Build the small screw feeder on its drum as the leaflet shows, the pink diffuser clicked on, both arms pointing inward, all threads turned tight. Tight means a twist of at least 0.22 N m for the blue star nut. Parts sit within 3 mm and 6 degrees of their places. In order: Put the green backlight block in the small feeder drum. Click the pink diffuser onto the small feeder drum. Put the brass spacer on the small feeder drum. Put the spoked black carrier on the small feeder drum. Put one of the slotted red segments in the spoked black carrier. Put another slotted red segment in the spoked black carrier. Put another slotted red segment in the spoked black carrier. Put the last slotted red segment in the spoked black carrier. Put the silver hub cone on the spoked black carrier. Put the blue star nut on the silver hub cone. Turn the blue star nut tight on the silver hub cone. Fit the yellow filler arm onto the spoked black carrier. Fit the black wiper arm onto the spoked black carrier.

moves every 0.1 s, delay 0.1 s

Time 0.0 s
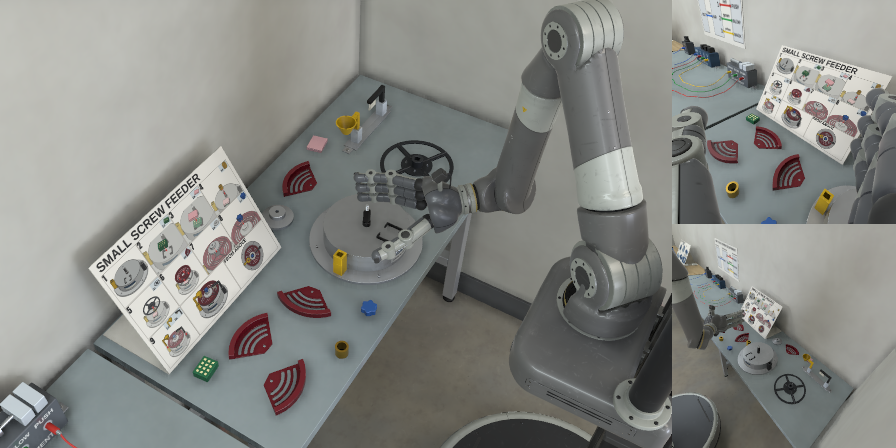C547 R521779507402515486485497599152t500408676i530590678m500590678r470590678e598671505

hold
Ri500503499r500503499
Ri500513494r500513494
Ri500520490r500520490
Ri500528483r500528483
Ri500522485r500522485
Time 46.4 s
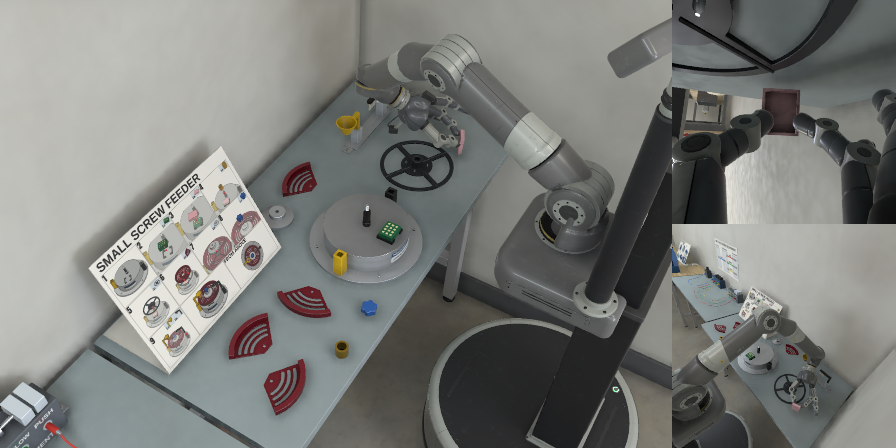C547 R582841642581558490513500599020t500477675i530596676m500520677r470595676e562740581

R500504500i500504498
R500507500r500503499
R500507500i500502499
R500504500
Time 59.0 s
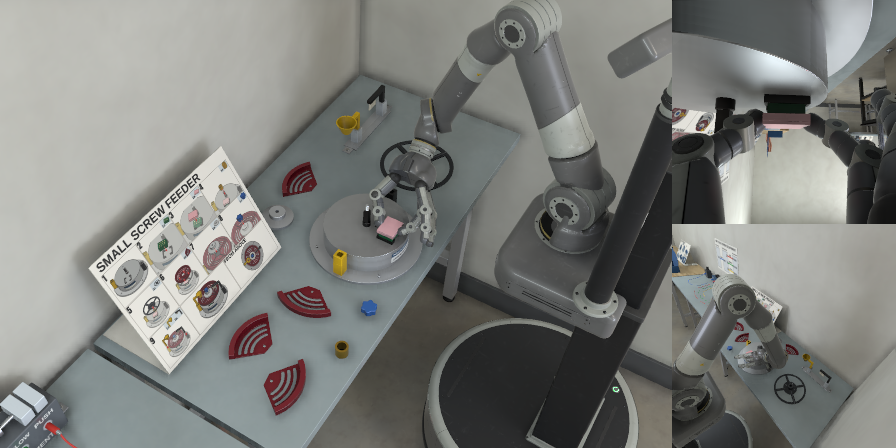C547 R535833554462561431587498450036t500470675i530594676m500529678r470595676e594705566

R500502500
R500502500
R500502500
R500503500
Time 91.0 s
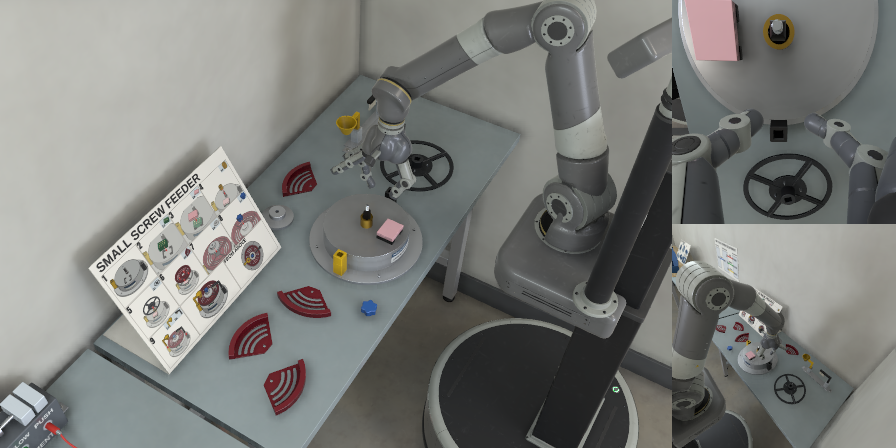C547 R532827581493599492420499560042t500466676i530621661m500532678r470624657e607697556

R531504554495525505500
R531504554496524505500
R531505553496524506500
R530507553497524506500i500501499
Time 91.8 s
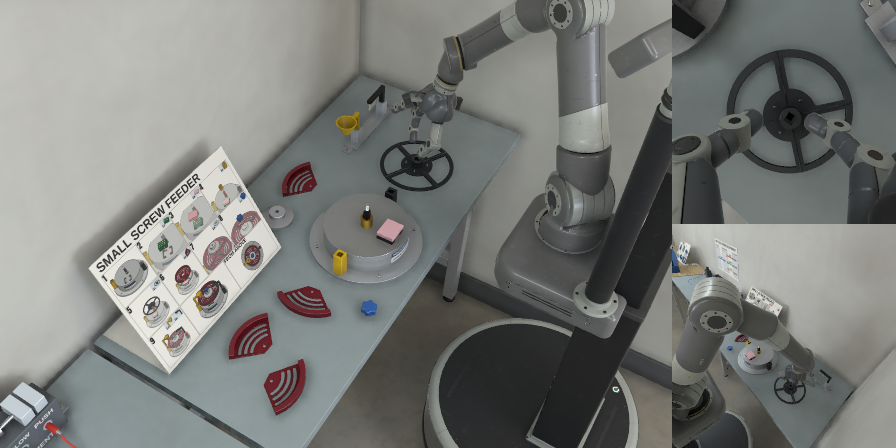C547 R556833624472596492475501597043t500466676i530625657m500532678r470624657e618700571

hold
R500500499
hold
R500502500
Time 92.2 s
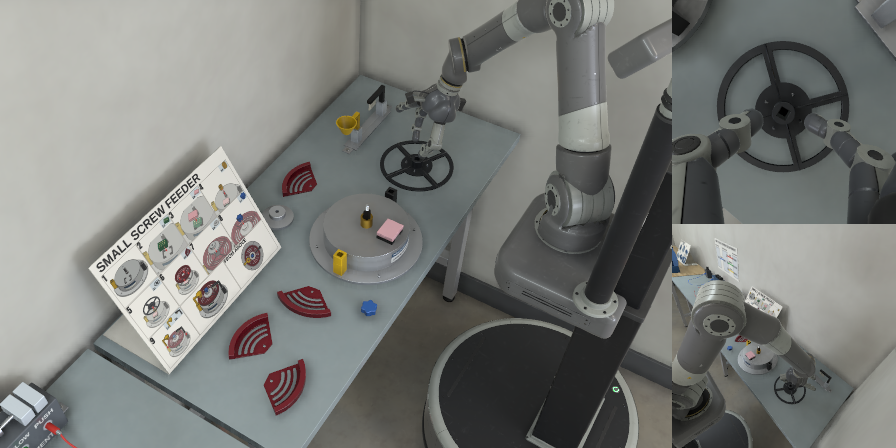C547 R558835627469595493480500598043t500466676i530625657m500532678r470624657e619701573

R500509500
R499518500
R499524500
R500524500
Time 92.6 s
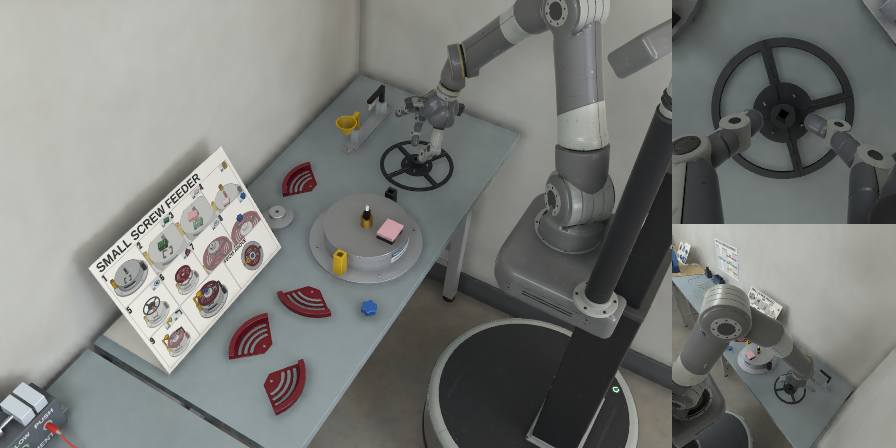C547 R558841627470595493480500598043t500466676i530625657m500532678r470624657e618702576

R500518500
R500512500
R500505500
hold
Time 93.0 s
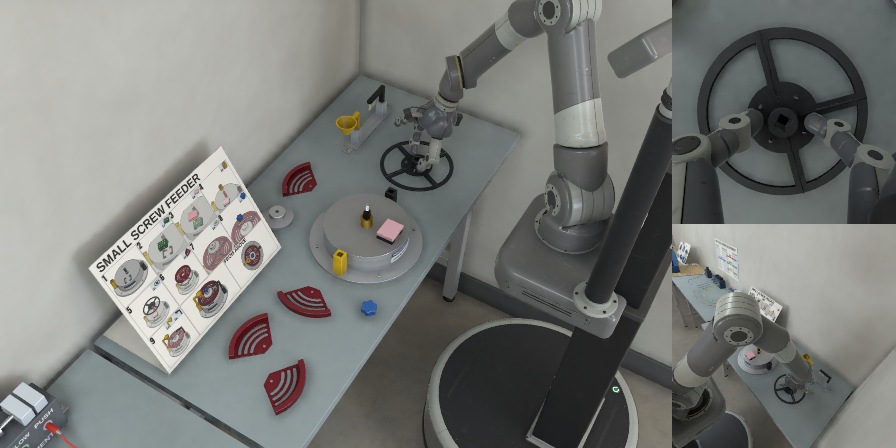C547 R558848627470595493480500598043t500466676i530625657m500532678r470624657e617706582

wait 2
R500500500t500504500m500496500
Rt500505500
Rm500496500
Rt500505500m500496500
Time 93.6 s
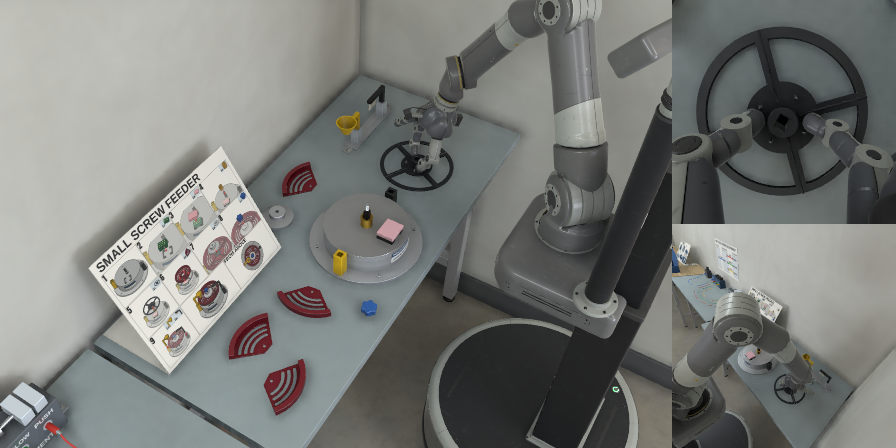C547 R558848627469595494480500598038t500469676i530625657m500529678r470624657e617706582

Rt500504500m500496500
Rt500504500m500496500
Rt500499500m500496500
Rt500504499i500499501m500494499
Rt500513496i500495504m500481493r500495505
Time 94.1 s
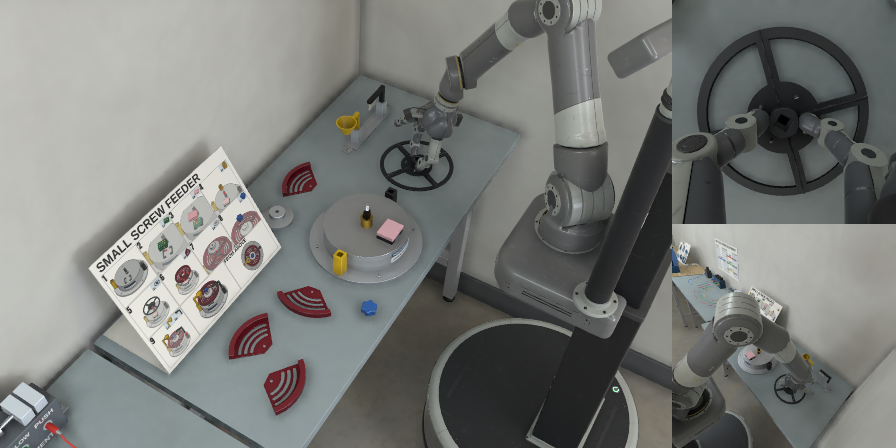C547 R558848627469595494480500598030t500472676i530625657m500525678r470624657e617706582

Rt500522492i500493506m500470487r500493506
R500498499t500524490i500492506m500467484r500493506
R499488498500501500500t500524490i500492506m500466484r500492506
R496476495500502500500t500523491i500492506m500465484r500492506
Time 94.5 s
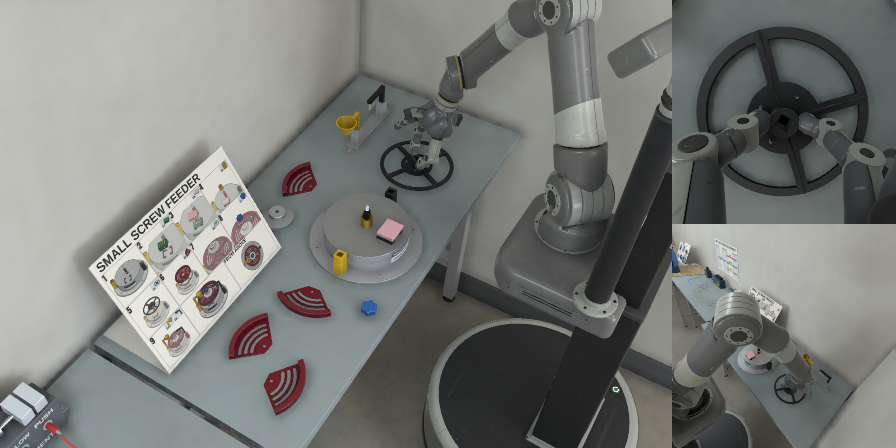C547 R558848627470595494480500598026t500475675i530618662m500523678r470619662e617706582

R490466485500505501500i500492505r500492506
R482462475500508501500i500492505r500492505
R476463466500509500500i500492505r500492505
R472465461500508500500i500492505r500493504
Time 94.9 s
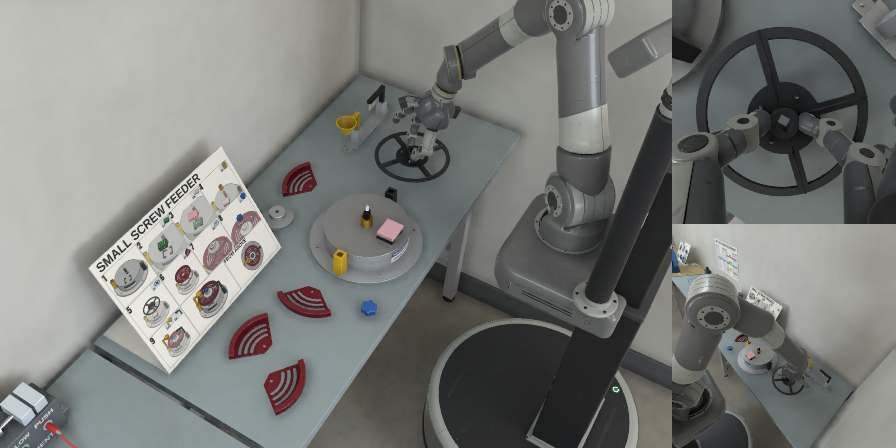C547 R552832619468595497490500599025t500475675i530608669m500523678r470608670e618699568

R471468458500507500500i500492504r500492504
R471471455500506499500i500492504
R472476453499505499500i500493504r500494503
R473480451499504499500r500494502
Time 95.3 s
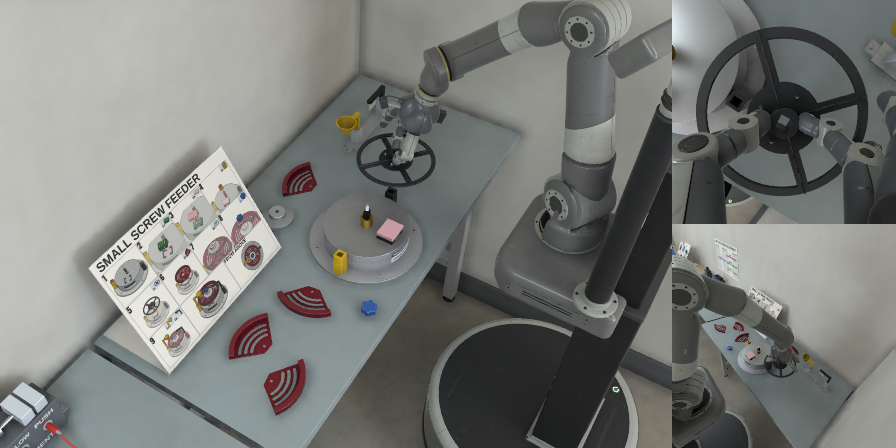C547 R539819600469595501501499600025t500475675i530598674m500523678r470600674e619693549

R474484449499503499500
R474488447499503500500
R475493446500503500500
R478498448500502500500
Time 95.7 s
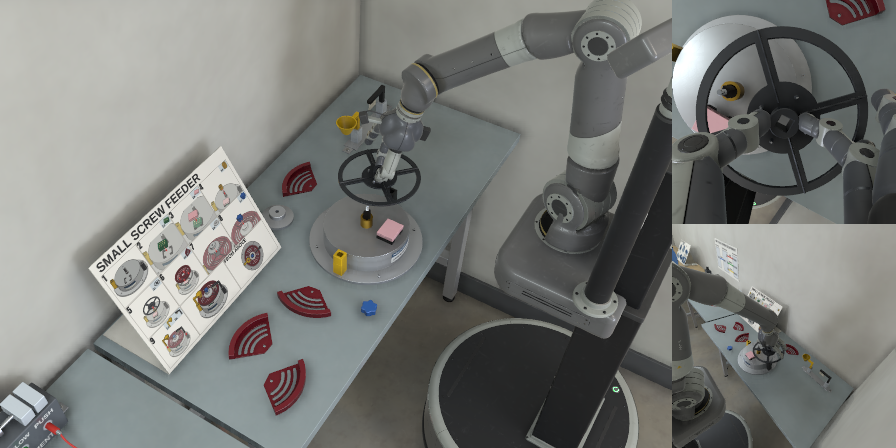C547 R527812576470595502506499600025t500475675i530595677m500523678r470594676e621692538

R484504458499501501500
R490508472
R495506486499500501500
hold
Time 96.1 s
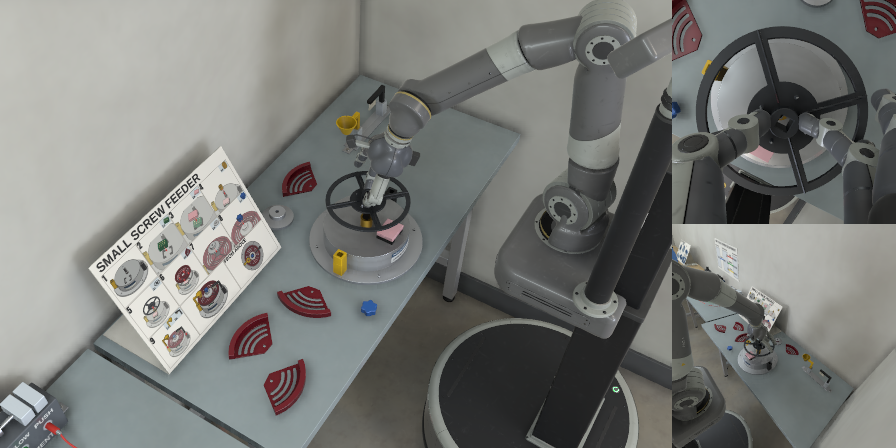C547 R521815560470595503508500600025t500475675i530595677m500523678r470594676e620692536

hold
hold
hold
R500504500501501500500
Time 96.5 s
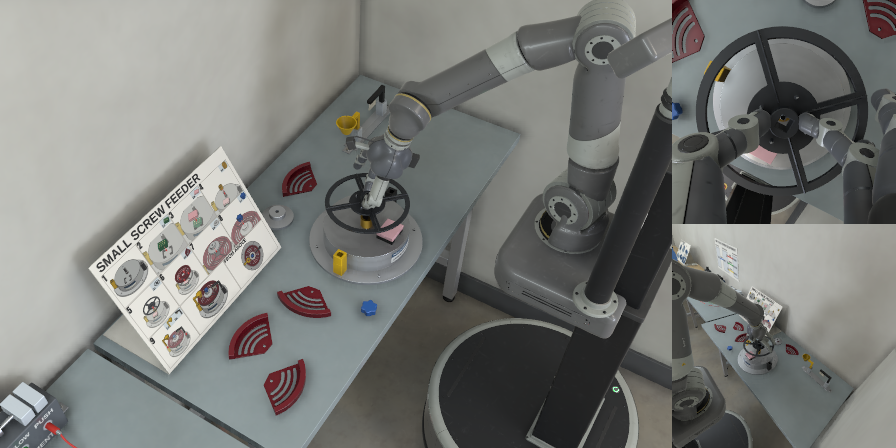C547 R521815559469595502508500600025t500475675i530595677m500523678r470594676e620692536

R500508499502502500500
R500510499
R500510499
R500511500
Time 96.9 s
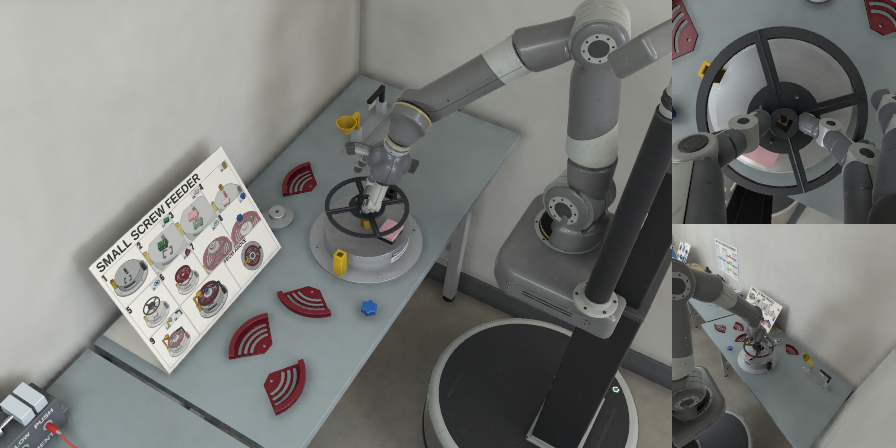C547 R521819559469595505510498600025t500475675i530595677m500523678r470594676e618692537

R500512500
R500511500
R500509500
R500508500
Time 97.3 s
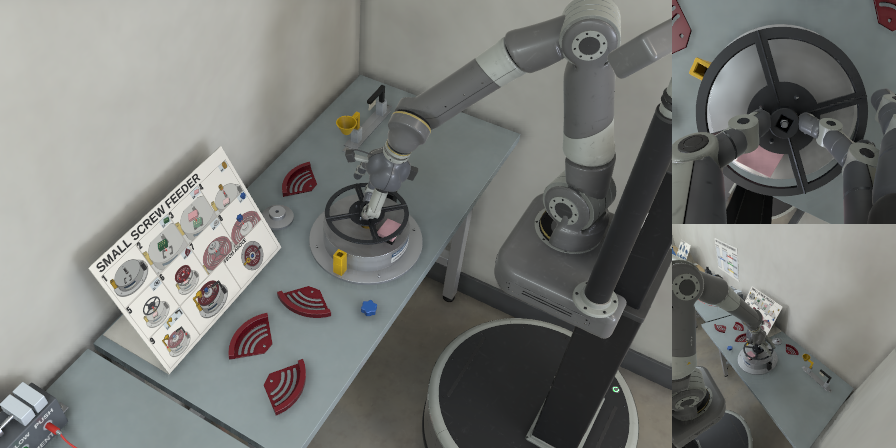C547 R521824559470595505510498600025t500475675i530595677m500524678r470594676e615693540

R500508500e495502508
R500505500
hold
hold
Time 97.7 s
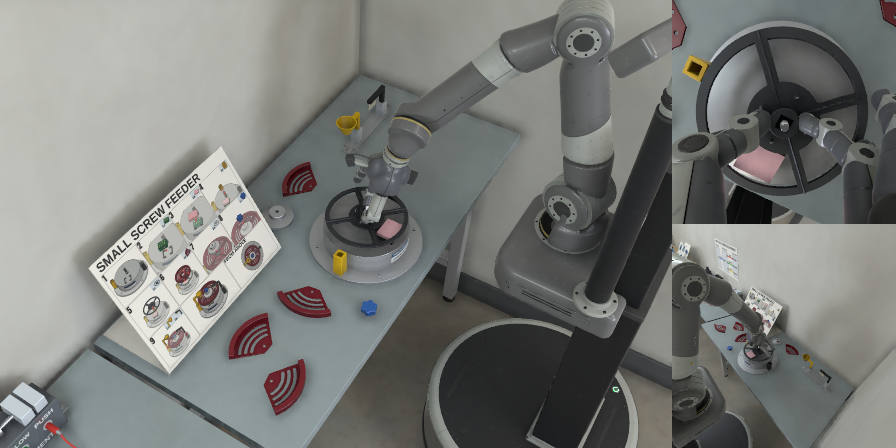C547 R521827559469595505510498600025t500475675i530595677m500523678r470594676e613693543

R500500500t500517494m500473489
Rt500506498m500490497
Rt500499500m500501500
Rt500498500m500502500
Rt500497500m500503500
Rt500496500m500503500
Rt500496500i500504498m500503500r500504498
Rt500498500
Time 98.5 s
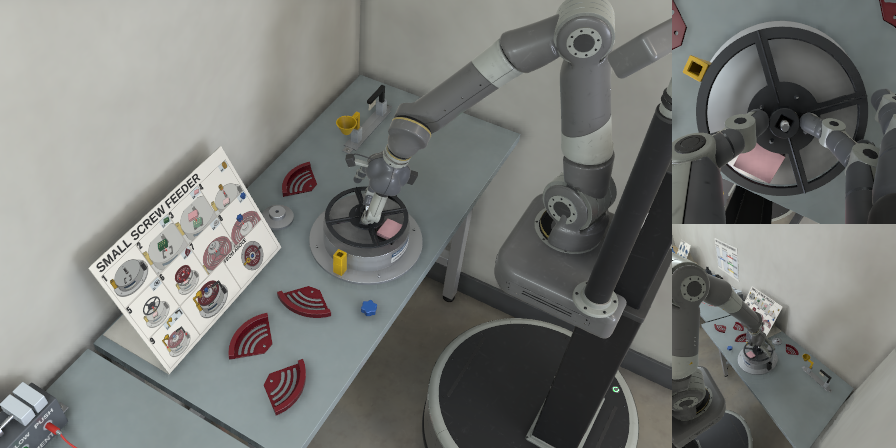C547 R521827559469595505510498600033t500471675i530595677m500527678r470594676e613693543

hold
Rt500499500i500512493m500501500r500511494
Ri500517490r500518490
Rt500498500i500518488
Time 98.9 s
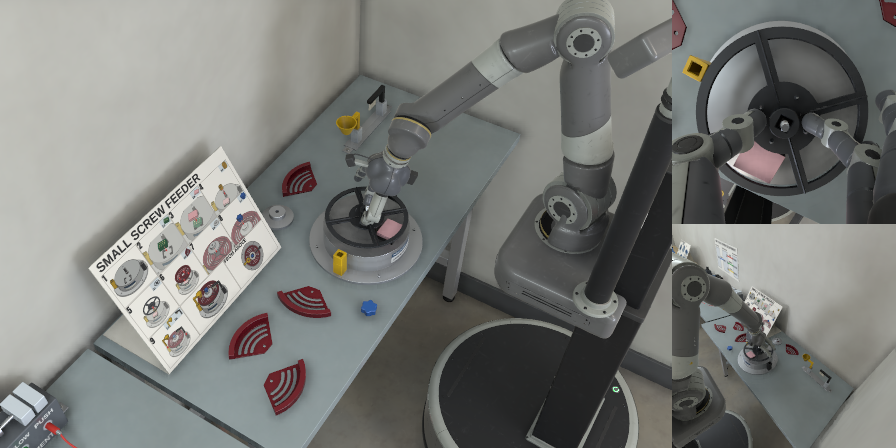C547 R521827559469595505510498600037t500469675i530598675m500529678r470598674e613693543

Ri500515489r500515490
Ri500511492r500510492
R500498500i500507494r500508494
R499487499i500504497r500505496
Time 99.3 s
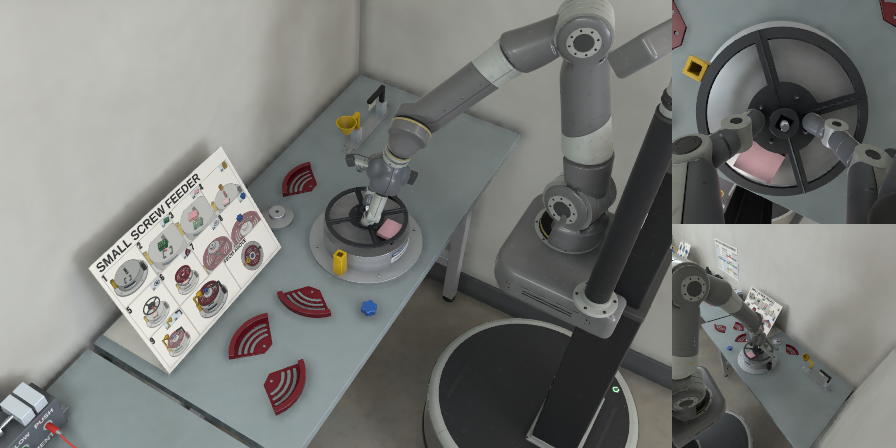C547 R521827559469595505510498600039t500468675i530619662m500530678r470618662e613693543

R497476497500496499500t500503500i500502498m500496500
R489472490500485499500t500510500m500495500
R480476483500474498500m500495500
R475488478501468497500t500504500m500495500
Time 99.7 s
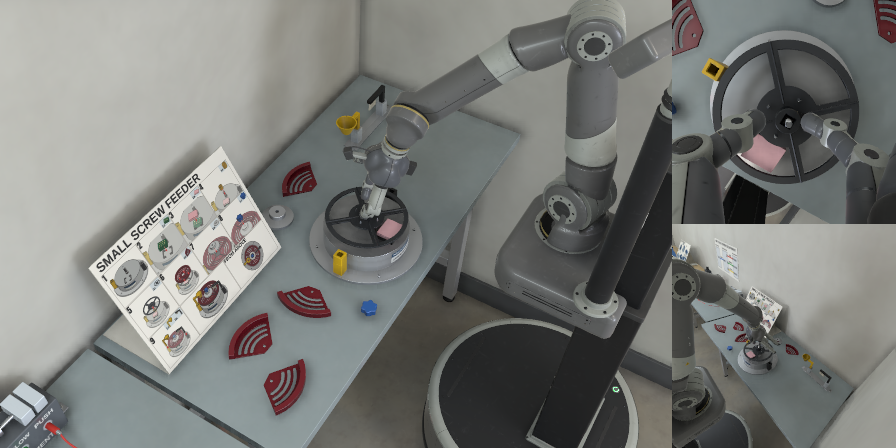C547 R519818557469595502499498600034t500470675i530623659m500527678r470623658e617692539

R475499476501466496500t500504500m500495500
R476506474501465496500t500501500m500497499
R478509474501466497500t500508498i500502498m500488496r500499500
R479512474502466497500t500501500i500504496m500496499r500502498
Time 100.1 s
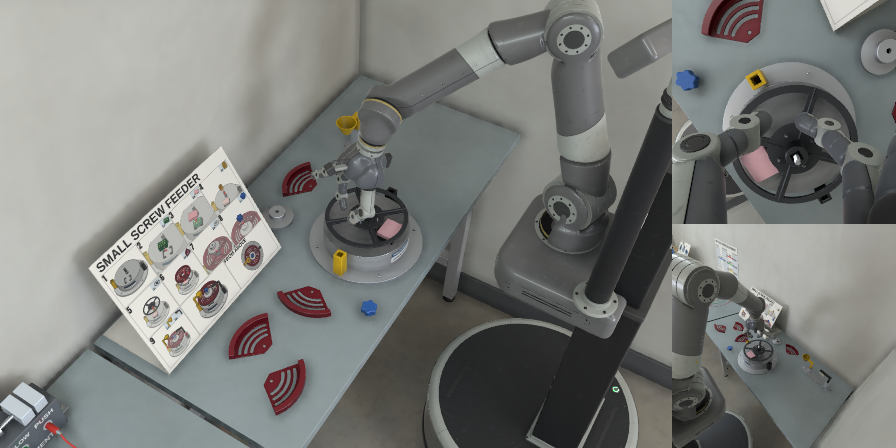C547 R508816546478597490449497586022t500477675i530620661m500522678r470623659e607695548

R481513475503466497500t500507498i500502498m500489497r500499500e466518524
R482513474503466498500t500498501i500503497m500504502r500503497
R483512475503467498500m500505502r500505496
R483511475504467499500i500503497r500505496
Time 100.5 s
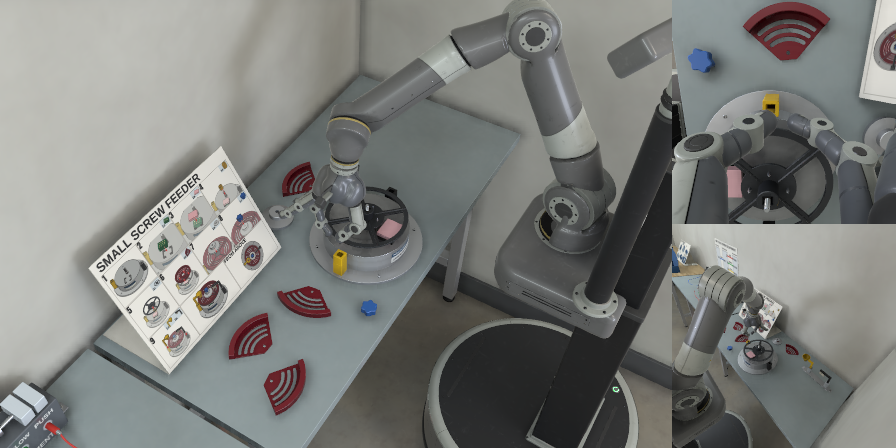C547 R500821534489598485412498548009t500481674i530618663m500513676r470618663e591703558

R484511475504466500500i500503497r500505496
R486511476504466500500r500504496
R486510478505467500500i500505496
R485509478505467501500r500503497
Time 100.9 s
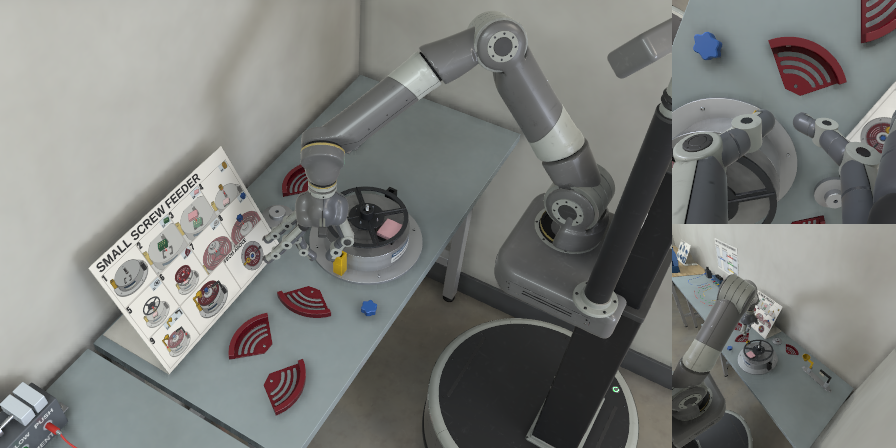C547 R493826523498599488400498496018t500478676i530616665m500520678r470622659e577712560

R486508478504466502500i500505496r500503497
R487508479503466502500i500505496
R487508479503466503500i500504496e481516495
R487509480503467503500
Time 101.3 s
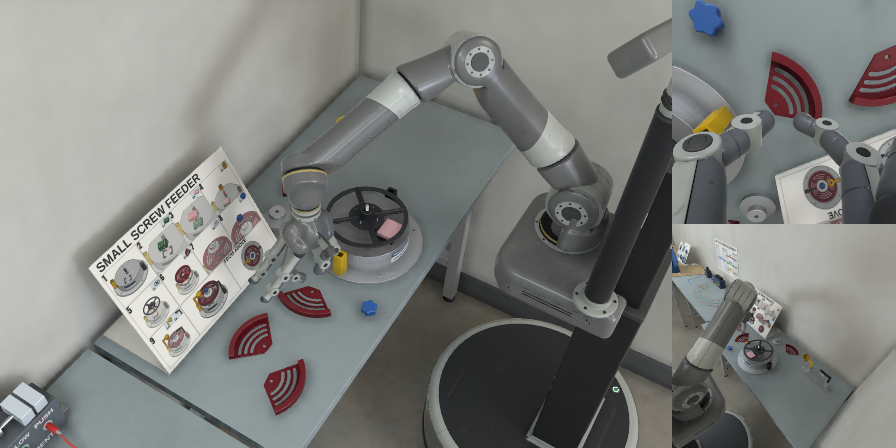C547 R486830513502600494416498446018t500478676i530621660m500520678r470621660e566720556

R488510482502468503500i500504496r500503497
R491511486501475503500
R494511491501483502500
R497507495501491501500r500503497
